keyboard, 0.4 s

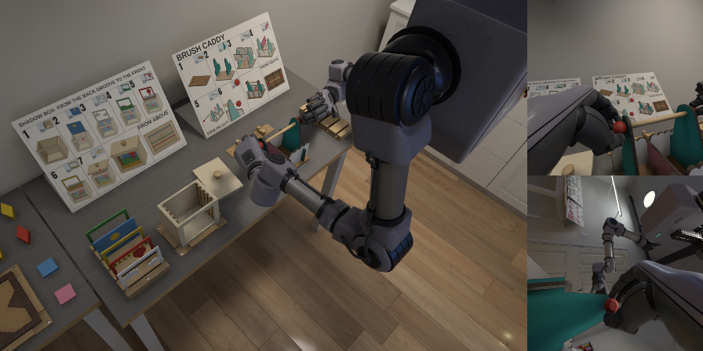R 168 865 909, -87 22 -43, 22 -61 -76, 25, tips 15 27 124, 22 66 126, 5 67 125, -11 40 66, -27 38 59. L 29 865 782, 17 68 71, 60 50 -62, 15, tips 15 -32 124, 22 -65 125, 5 -60 125, -12 -43 56, -28 -40 51. Base. Camera 1828, 4 79 61, 100 -5 0

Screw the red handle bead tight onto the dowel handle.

R> r1 w1 k8 l7 x22 thumb 2 13 -4 index -1 -7 -2 middle 0 -6 -2 ring 0 1 -1 L> x14
